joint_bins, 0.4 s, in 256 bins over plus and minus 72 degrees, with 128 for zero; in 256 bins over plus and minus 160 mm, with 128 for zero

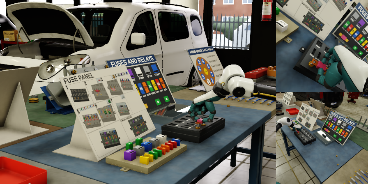R joints 39 -9 63 -33 -70 40, 645 -211 64, 5 -4 -100, 83 -55 6, 7, tips 18 31 107, 19 61 108, 6 45 63, -10 42 56, -22 42 51. Torso joints 398. Base. Camera 904 1206 457, -1 -98 -19, -100 1 1

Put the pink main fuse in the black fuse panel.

127 128 126 128 130 129 0 128 128 128 128 128 128 128 128 128 128 128 128 128 128 128 128 128 128 128
